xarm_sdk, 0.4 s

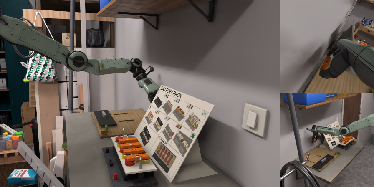R 700 -481 134, 26 -17 -95, -55 -83 0, 46, tips 20 12 149, 19 101 150, 8 54 76, -14 51 68. Base. Camera -422 -1006 453, 85 49 -20, 50 -87 2
arm.set_servo_cartesian([699.9, -480.9, 133.5, -179.8, -18.1, -33.6])
arm.set_gripper_position(342)
arm.move_thumb(19.7, 12.2, 149.0)
arm.move_index(19.2, 101.0, 150.2)
arm.move_middle(7.9, 54.3, 76.0)
arm.move_ring(-13.9, 51.4, 67.7)
base.move(0.0, 0.0, 0.0)

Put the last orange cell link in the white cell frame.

arm.set_servo_cartesian([700.2, -480.4, 170.1, -179.8, -18.0, -33.6])
arm.set_gripper_position(231)
arm.move_thumb(20.1, 20.5, 148.4)
arm.move_index(20.2, 91.9, 150.0)
arm.move_middle(7.9, 53.5, 76.7)
arm.move_ring(-13.6, 51.3, 67.8)
